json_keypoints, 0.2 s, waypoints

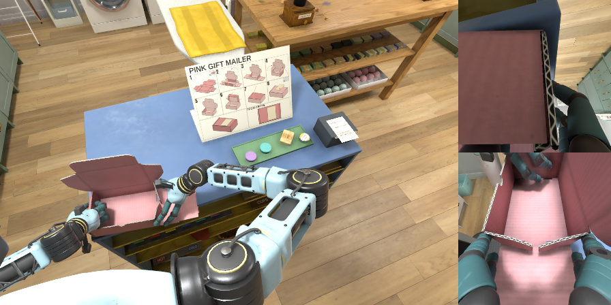R 398 -91 832, 5 69 -72, 100 -7 0, 112, tips 19 -72 128, 19 76 126, -19 70 129, -19 -69 129. L 435 116 830, 68 -7 -73, 12 99 2, 16, tips 19 19 132, 19 -14 131, -19 -5 127, -19 16 134. Base. Camera 26 -212 1627, 53 -17 -83, -27 -96 2
{"right": {"points": [392.4, -174.0, 917.8, 332.5, -86.0, 831.7, 463.9, -95.2, 831.7], "thumb": [18.6, -71.9, 128.0], "index": [18.6, 75.8, 126.0], "middle": [-18.6, 69.5, 129.2], "ring": [-18.6, -69.0, 129.4]}, "left": {"points": [353.2, 124.7, 917.3, 437.2, 134.5, 830.2, 433.0, 98.5, 829.7], "thumb": [19.3, 18.5, 132.1], "index": [18.6, -13.9, 130.8], "middle": [-18.6, -4.5, 126.8], "ring": [-18.6, 15.9, 134.4]}, "base": [0.0, 0.0, 0.000]}

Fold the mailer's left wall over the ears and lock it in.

{"right": {"points": [392.9, -173.6, 917.6, 332.5, -86.3, 831.3, 464.0, -94.4, 831.6], "thumb": [18.3, -69.7, 129.0], "index": [18.6, 69.7, 129.0], "middle": [-18.6, 69.4, 129.3], "ring": [-18.6, -68.4, 129.8]}, "left": {"points": [353.9, 125.5, 915.0, 437.7, 132.8, 827.8, 433.6, 100.0, 827.4], "thumb": [18.7, 14.0, 131.6], "index": [18.6, -9.3, 129.8], "middle": [-18.6, 7.7, 120.1], "ring": [-18.6, 5.7, 131.6]}}
